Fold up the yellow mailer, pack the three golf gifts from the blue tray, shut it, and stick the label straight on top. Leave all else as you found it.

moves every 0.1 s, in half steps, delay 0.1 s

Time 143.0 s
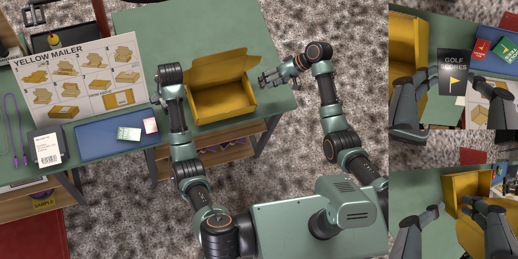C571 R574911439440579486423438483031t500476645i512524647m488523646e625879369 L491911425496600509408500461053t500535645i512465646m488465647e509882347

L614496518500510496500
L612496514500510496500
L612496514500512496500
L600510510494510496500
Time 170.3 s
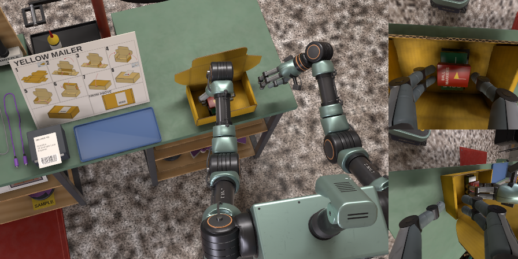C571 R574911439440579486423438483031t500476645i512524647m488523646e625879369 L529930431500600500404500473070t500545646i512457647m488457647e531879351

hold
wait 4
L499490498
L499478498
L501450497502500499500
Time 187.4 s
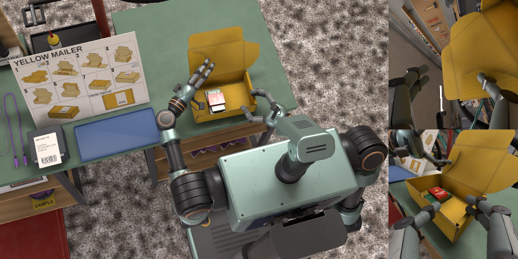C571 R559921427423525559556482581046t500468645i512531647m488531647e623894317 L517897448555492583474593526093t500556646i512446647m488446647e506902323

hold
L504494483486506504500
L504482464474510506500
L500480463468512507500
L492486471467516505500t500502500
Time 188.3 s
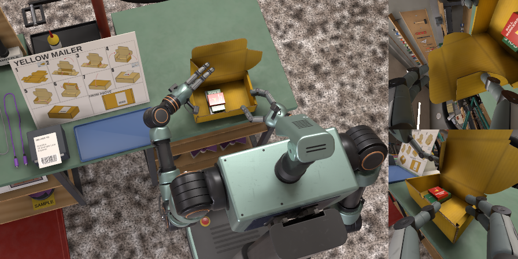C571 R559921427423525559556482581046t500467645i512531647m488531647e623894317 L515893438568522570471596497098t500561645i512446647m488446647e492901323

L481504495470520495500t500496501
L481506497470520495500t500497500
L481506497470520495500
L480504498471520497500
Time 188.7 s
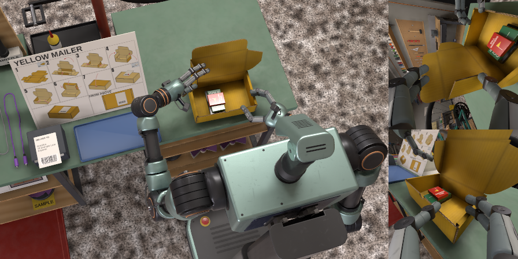C571 R559921427423525559556482581046t500468645i512531647m488531647e623894317 L511895436577533554473594480093t500556646i512446647m488446647e482898332

L480504500478520505500
L479504502485520511500
Rt500495501 L479504502488520514500
Rt500496501 L482504503490518517500
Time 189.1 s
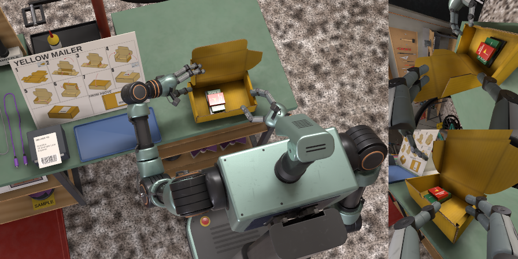C571 R559921427423525559556482581046t500468645i512531647m488531647e623894316 L507896435582543537466589471092t500555645i512446647m488446647e478894342

L483502507500516520500
L487500510511516521500
L488500512516516524500
L488502512516514524500
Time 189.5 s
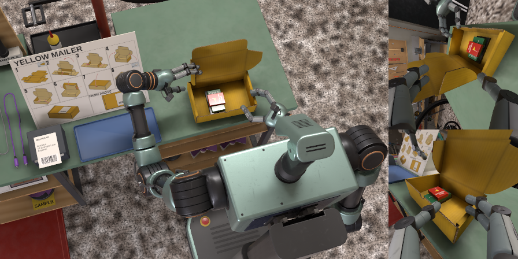C571 R559921427423525559556482581046t500468646i512531647m488531647e623894316 L503896436579554528450584478092t500555645i512446647m488446647e477892349

L492500508511508515500
hold
Rt500496501 L501500502
hold
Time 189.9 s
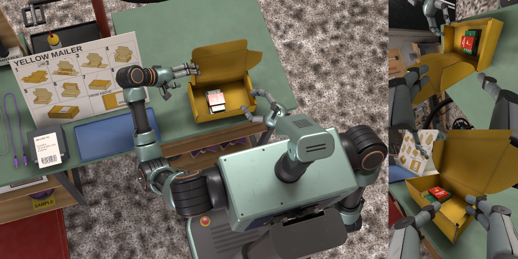C571 R559921427423525559556482581046t500468646i512531647m488531647e623894316 L502896437576559528442580486092t500555645i512446647m488446647e477891350

R500520496t500492501i500504500m500502500 L496500502t500497500i500504500m500504500
R501508497498502494500t500482500i500513500m500512500 L474492496t500489500i500512500m500512500
R503492501498508494500t500470499i500521500m500524500 L445486488t500489500
R509478496t500465497i500519500m500529499 L423486476t500491500i500512500m500512500
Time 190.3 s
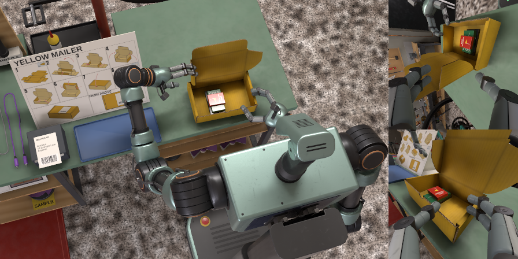C571 R559920427425527560558482580066t500458646i512542647m488541647e622893315 L496895436576559528442580486075t500547645i512455647m488454647e472890349

R517468489503500497500t500470496m500516499 L420490469499498498500t500495500i500512500m500512500
R516466498518488490500t500494499m500504500 L453498472494484492500t500496500i500511500m500512500
R510472513532476484500t500508501m500497500 L497504482488470486500t500495500i500505500m500505500
R506478524538472482500t500512502 L521504487485464480500t500490500i500504500m500504500
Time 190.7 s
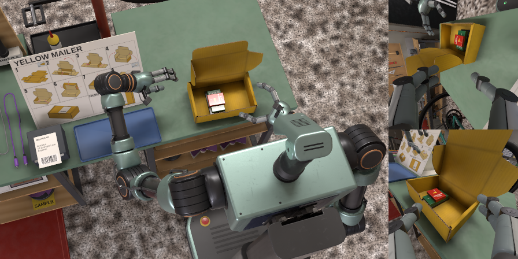C571 R561914427422526558550470581101t500436644i512553647m488556647e629894317 L486895431575557533449582477057t500541645i512467647m488467647e462887340

R505478528539470479500 L525502487484462478500t500494499i500505499m500505499
R507476527541470479500t500504501 L524500484483464475500t500498500i500502500m500502500
R508474525542472480500 L524500479484466472500t500497500i500502500m500502500
R512474523540474481500 L524498479484468472500t500490499i500507499m500507499
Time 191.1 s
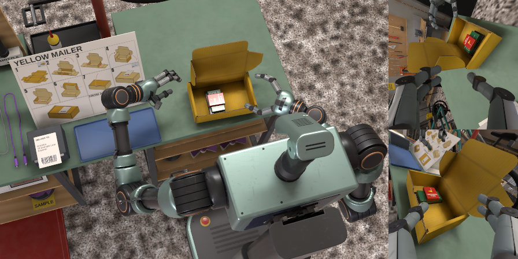C571 R562909433415523547526441576093t500444646i512554647m488554646e640896331 L491895429574548547473585455048t500535645i512469647m488469647e462890327

R513472527542474482500 L525498477483470470500t500498500i500501500m500501500
R517472530544474481500 L527498476482470468500t500500501i500498500m500498500
R519472529544476481500 L527500476484472468500t500503501
R519472529544476480500 L527502476483472466500
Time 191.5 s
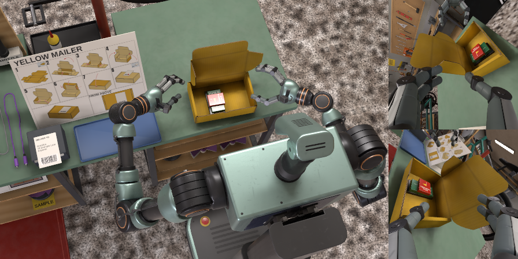C571 R565904439410522537503417556092t500445646i512554647m488554646e650895344 L496895425572539557503581442045t500532646i512470646m488470646e462890314

R519474529542478480500 L525506477483474466500
R519476529542478482500 L527512476482474466500
R519480531544476481500 L528516478482474466500
R519482531544476480500 L528522479482472468500
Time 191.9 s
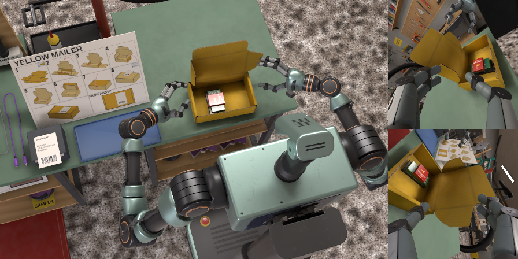C571 R569899445407524529483405527092t500445646i512554647m488554646e656893356 L501897420568530567534568435046t500532646i512469646m488469646e467891303

R521484530544478480500 L528528479481472471500
R521488528544478480500 L528532479481472469500
R519492529542476480500 L526536478481470469500
R517498530544476480500 L524540479481468471500
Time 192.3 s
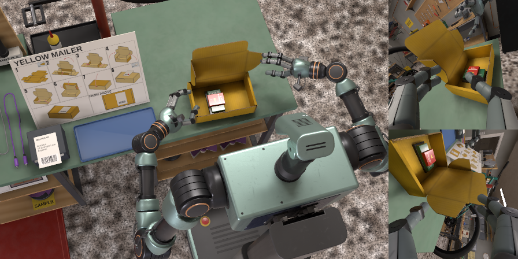C571 R573897452407530521467406492092t500445646i512554647m488554646e658890366 L507904417559525577561548437046t500532646i512469646m488469646e480894293

R514504529542476480500 L522538480482470473500
R513506527542474480500 L523540482482470473500
R512504528540472481500 L522540486481470475500
R504502531538472482500 L534544509485474480500
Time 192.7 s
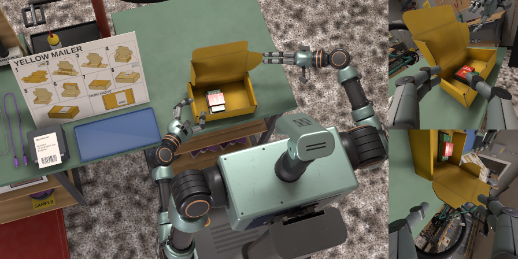C571 R576898458409538514460419458092t500445646i512554647m488554646e655889375 L511912414546526585581526448046t500532646i512469646m488469646e500895286

R492502532535476485500 L544544532490482487500
R468502516522486491500 L532538530495492493500
R446500496510496494500 L513532510
R436496481 L498526496
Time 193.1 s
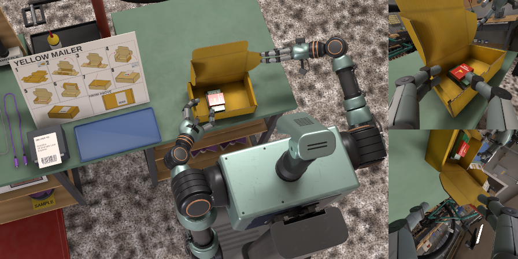C571 R571899462410543510460430441092t500445646i512554647m488554646e645891381 L517921419540527587587519454046t500532646i512469646m488469646e516896292

R437496479504502498500 L495522493
R460498487 L498524494
L498522494
Lt500501500
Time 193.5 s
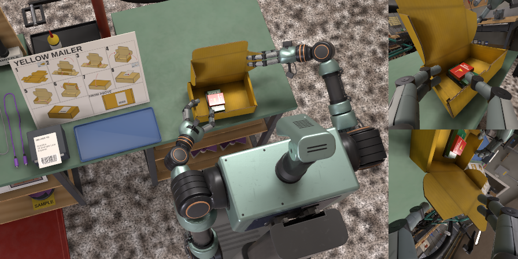C571 R563898459411543512459432440092t500445646i512554647m488554646e637895379 L517921419540525588587519454045t500531645i512469646m488469646e516896292

hold
Lt500502500m500500501
hold
R494500502
R493502503 Lt500503500
R493502503
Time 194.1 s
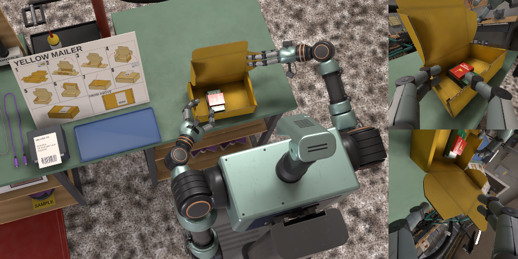C571 R563899459411543512459431440092t500445646i512554647m488554646e637895379 L517921419540526588587519455045t500531645i512469646m488469647e516896292

hold
hold
hold
R496496495489504494500 Lm500499500
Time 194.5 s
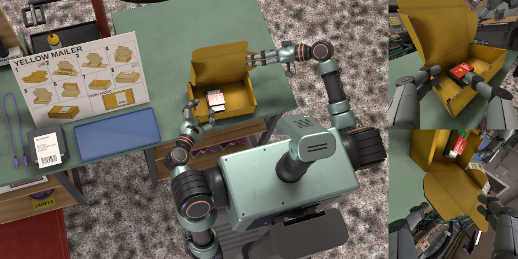C571 R562899459411543512459431440092t500445646i512554647m488554646e636895380 L517921419540526588587519455045t500532645i512469646m488469647e516896292

R494492492478506488500 Lt500503501
R492490490472506486500
R494490490472506486500
R495494489470504486500
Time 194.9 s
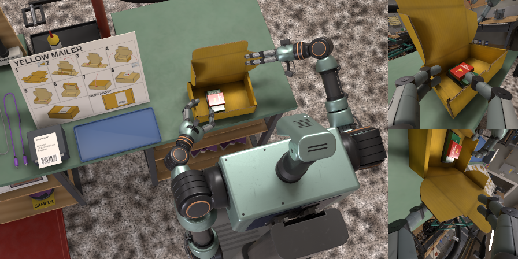C571 R562898457415553507450426455092t500445646i512554647m488554646e633894382 L517921419540526588587519455045t500532645i512469646m488469647e516896292

R497494488470504491500
R497496488469502493500
R499496487467502494500
R499496487469502493500
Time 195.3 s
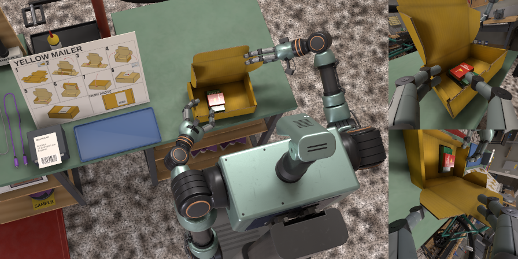C571 R562897455418558496445421473093t500444646i512554647m488554646e631893386 L517921419540526588587519454045t500532645i512469646m488469647e516896292

R496496486469504493500 Lm500498500
R494498485470508500500
R491498484471512508500
R490498482472514512500
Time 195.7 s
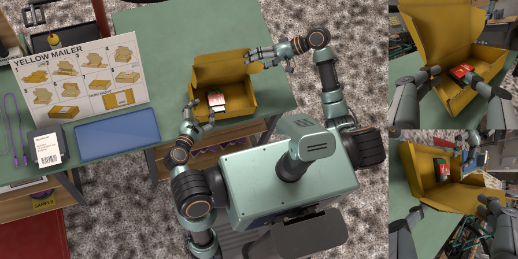C571 R561897452417555489445417494093t500444646i512554647m488554646e630893387 L517921419541526588587519454045t500532645i512469646m488469646e515896292

R490498482475514513500t500502500 Lt500504500
R488498486485516515500
R482496488494518518500 Lt500504501
R479494487501520517500t500502500
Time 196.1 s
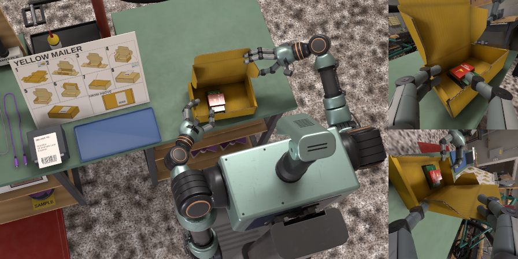C571 R559896449411545492455411509093t500444645i512554647m488554646e633895381 L517921419541526588587519454045t500532645i512469646m488469646e515896292

R478494488505520517500
R476494490513520516500t500503500 Lm500498501
R475494493521520513500 Lt500505501
R474494496526520511500t500503500 Lm500498501
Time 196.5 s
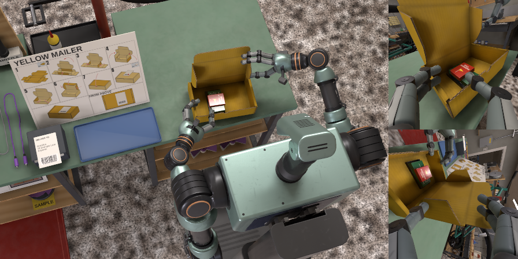C571 R555895447407535509466406507093t500444645i512554647m488554646e634898370 L517921419541526588587519454045t500532645i512469646m488469647e515896292

R474494496528520510500t500503500
R474496496529520512500
R475496497529520512500t500503500
R476502504530520514500
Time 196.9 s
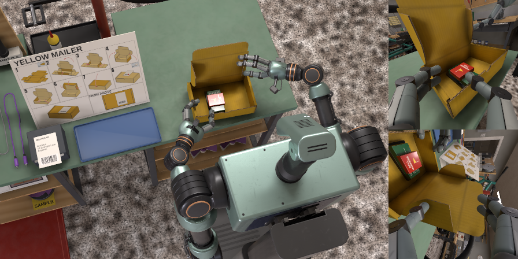C571 R551893447407524528473404492092t500445645i512554647m488554646e629901358 L517921419540526588587519454045t500532646i512469646m488469647e515896292

R474508511528518516500t500503501
R474512515528516516500 Lt500506500
R475512517527516517500t500501501
R481514521521512515500
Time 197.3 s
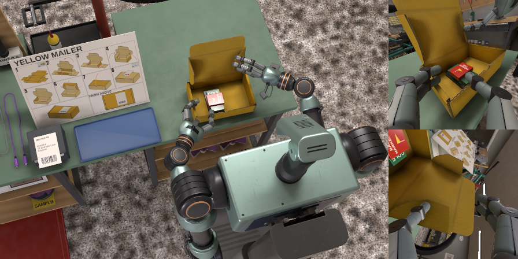C571 R546895449410506543481405475090t500446646i512554647m488554646e620902349 L517921419540526588587519455046t500532645i512469646m488468647e516896292

R486516523514508514500
R487514527512504512500t500499500 Lm500499500
R489514526509504511500 Lt500505501
R492510518t500497500
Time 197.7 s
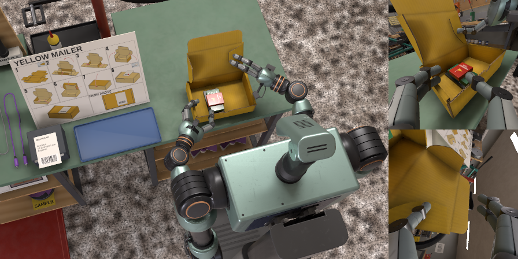C571 R544897454412494547489407466088t500448646i512554647m488554646e616902350 L517921419540526588587519455046t500532645i512469646m488468647e516896292

hold
Rt500495499 Lt500506501
Rt500494499
Lm500500501
Rt500493499
Lm500501500
Rt500492499
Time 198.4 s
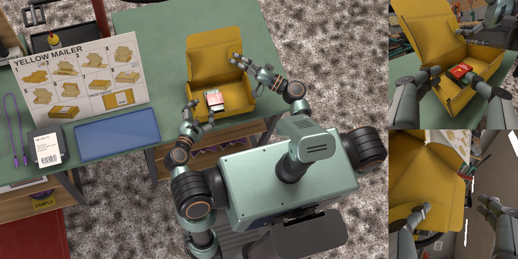C571 R544897455412492548489407466089t500447645i512554647m488554646e616902351 L517921419540526588587519455046t500532646i512469646m488469647e516896292

hold
R497504503500500500500t500492500
Rt500492500
Rt500492499
Rt500492499
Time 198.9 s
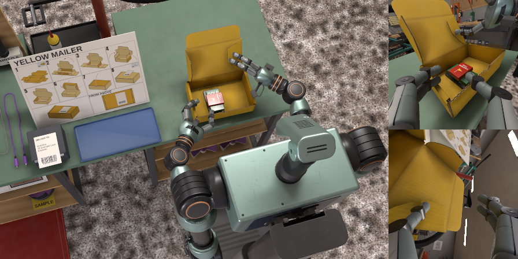C571 R544897455413492548490407465091t500445646i512554647m488554646e616902351 L517921419540526588587519455046t500532646i512469646m488468647e516896292

Rt500492499
Rt500492499
Lm500501500
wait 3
Rt500492499
hold
hold
R504492483492494490500
R511482465482490482500
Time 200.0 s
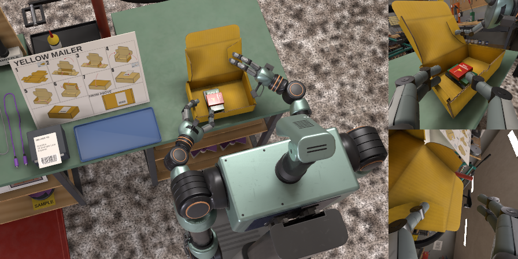C571 R544897455412493548489407466093t500444646i512554647m488554646e616902350 L517921419540526588587519455046t500532646i512469646m488469646e516896292

R518480466476488478500t500495499
R521486478473484481500t500498499 Lm500501501
R521488489471482482500t500501500 Lt500505501
R520490492471482482500t500502500
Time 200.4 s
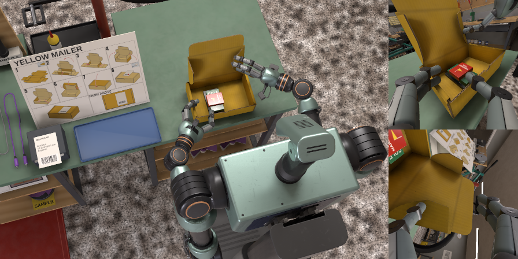C571 R548894448409513538479404481098t500438645i512554647m488554646e624902353 L517921419540526588587519455046t500532646i512469646m488469647e515896292

R520496496472482486500t500504500
R518502501471480488500t500505501 Lm500501500
R519504505472480490500t500505501
R518504508472480490500 Lt500505500
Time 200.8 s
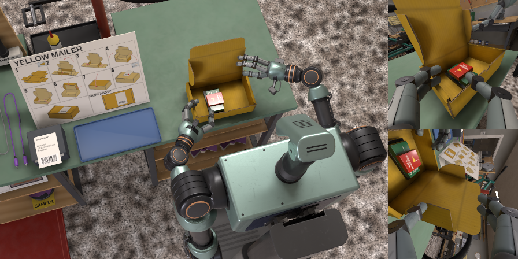C571 R552894447407529521470405498094t500442645i512554647m488554646e632900364 L517921419540526588587519455046t500532646i512469646m488469647e515896292

R518506508472480490500
R518506506474480489500
R518504508483480485500
R517502510493480483500
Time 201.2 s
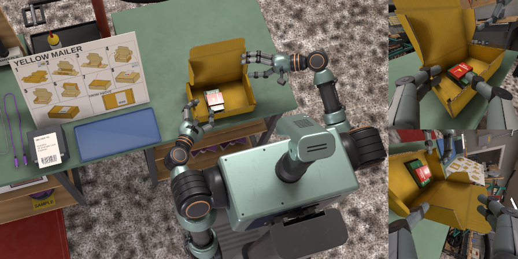C571 R556895447407538502463408511092t500445646i512554647m488554646e634897376 L517921419540526588587519455046t500532645i512469646m488469647e515896292

R515504511497480482500
R514504512499482481500
R510502513510484483500 Lt500505501
R507502517520484485500
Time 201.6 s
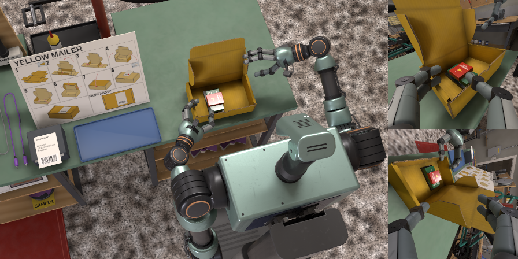C571 R560896449414549489450414506092t500445646i512554647m488554646e632893385 L517921419540526588587519455046t500532645i512469646m488469647e516896292

R504500516525484487500
R504500516525486487500
R502500510516492491500
hold
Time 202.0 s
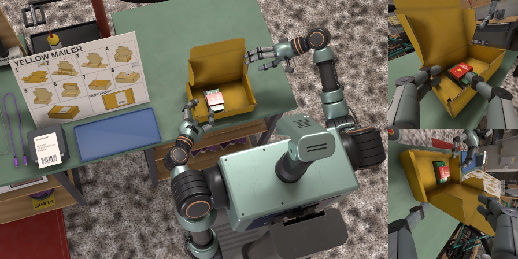C571 R562897452420559489443419486092t500445646i512554647m488554646e629892389 L517921419540526588587519455046t500532645i512469646m488469647e515896292

hold
R497500499500500500500 Lm500500499
R498502501498500501500t500503500i500496500m500495500
R502506506482504503500t500511500i500488500m500487500
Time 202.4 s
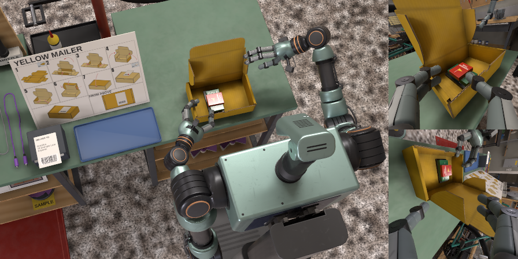C571 R562897453420559489443419486091t500445646i512553647m488553646e629892389 L517921419540526588587519455046t500532645i512469646m488469646e515896292

R505510511463510505500m500487500
R505510513455512506500t500509500i500488500m500487500 Lm500500501
R508508514453514507500t500505500i500488500m500488500
R510506513453514507500t500505500i500488500m500488500
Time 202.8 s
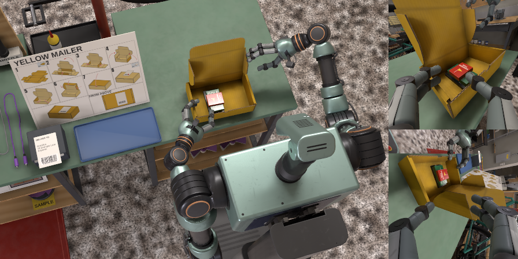C571 R563898455416551479446417514064t500456646i512539647m488537646e630890393 L517921419540526588587518455046t500532645i512469646m488469646e515896292

R511504515453512507500t500506500i500489500m500494500
R509502516455512506500t500511500i500495500m500495500
R511500517455512506500t500512500i500496500m500496500
R513498516455512506500t500505499i500495499m500494499 Lm500501501
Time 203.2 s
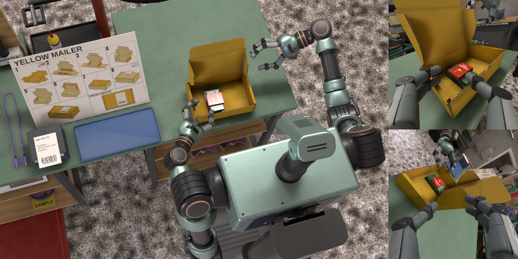C571 R566899458412538472453425547046t500467646i512529647m488530646e630887397 L517921419540526588587519455046t500532645i512469646m488469646e515896292

R514496518456512508500t500502500i500498500m500498500
R512494519454512509500t500505499i500496499m500497500
R512492519454512509500t500512498i500493499m500493499
R510490520454510509500t500501500i500499500m500499500
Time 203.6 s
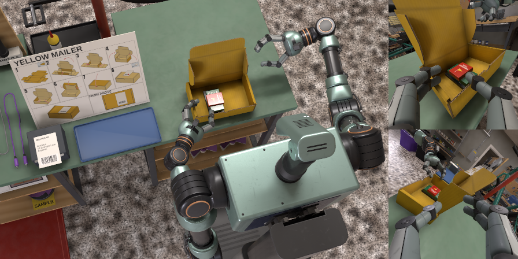C571 R569897462407522469462442573034t500473645i512524646m488525646e631884401 L517921419540526588587519455046t500532645i512469646m488469647e515896292

R508492518454510509500i500503501m500503501
R485492511462508507500t500495501i500505501
R461494501470508506500
R452494494484504502500m500501500
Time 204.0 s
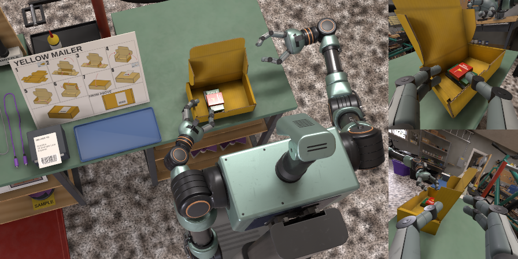C571 R566895464405508471470464588039t500471645i512527647m488527647e629883402 L517921419540526588587519455046t500532645i512469646m488469647e515896292

R458498492494502500500
R459498491
R461500490 Lm500500499
R461500490
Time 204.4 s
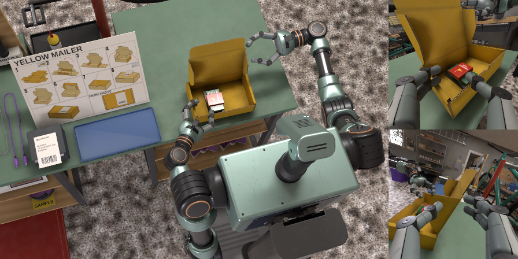C571 R558895462404507471471466589039t500471645i512527647m488528647e624885401 L517921419540526588587519455046t500532645i512469646m488469647e516896292

R462500492
R460498487
R462498481 Lm500500501
R477498486
